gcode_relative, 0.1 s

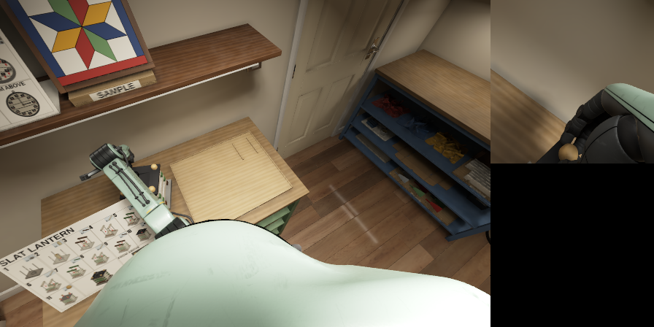R 702 306 187, 0 0 -100, 98 18 1, 18, tips 20 38 149, 31 74 150, 8 75 150, -13 48 79. Base. Camera 97 -23 936, 52 -18 -83, -33 -95 0

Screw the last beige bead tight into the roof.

G91 G1 X0.0 Y0.0 Z0.0 A0.0 B0.0 C0.0 S0.4
M100 (thumb) 0.5 5.1 -2.2
M100 (index) -0.4 -2.2 -1.1
M100 (middle) -0.4 -2.5 -1.4
